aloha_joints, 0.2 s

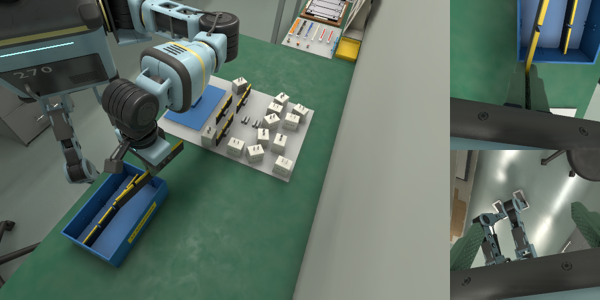R joints 153 75 -77 141 -51 109 -91, 280 -298 258, 0 0 -100, -26 -97 0, 110. L joints 130 34 -88 93 -84 96 -2, 551 163 146, 0 0 -100, -88 -47 0, 3. Torso joints 312. Base. Camera 908 152 682, -51 29 -81, 43 90 5
[2.274, 0.587, -1.539, 1.621, -1.462, 1.667, -0.040, 0.02, 2.679, 1.304, -1.343, 2.455, -0.887, 1.897, -1.596, 1.00, 0.312, 0.000, 0.000, 0.000]

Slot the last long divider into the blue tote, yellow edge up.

[2.271, 0.430, -1.544, 1.480, -1.467, 1.659, -0.050, 0.00, 2.676, 1.305, -1.345, 2.457, -0.890, 1.894, -1.597, 1.00, 0.313, 0.000, 0.000, 0.000]
